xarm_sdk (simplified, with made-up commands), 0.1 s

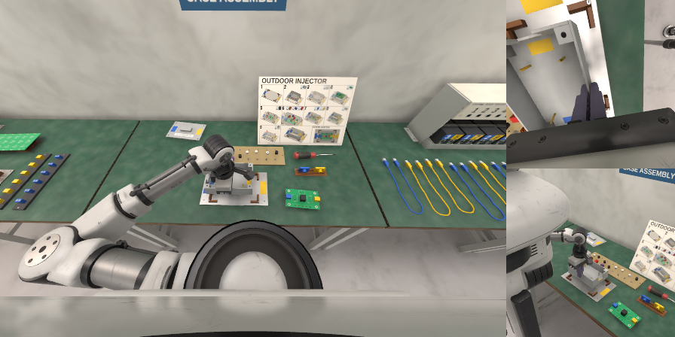R 539 92 67, 0 0 -100, -100 1 0, 2. Base. Head 0 55. Camera 242 0 630, 57 0 -82, 0 -100 0
arm.set_servo_cartesian([539.3, 92.0, 67.4, 179.9, 0.1, -90.6])
arm.set_gripper_position(17)
base.move(0.0, 0.0, 0.0)
head.move(0.0, 55.0)

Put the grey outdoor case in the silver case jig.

arm.set_servo_cartesian([532.2, 84.0, 64.4, 180.1, 0.1, -90.6])
arm.set_gripper_position(1)
base.move(0.0, -0.1, 0.0)
head.move(0.0, 54.9)
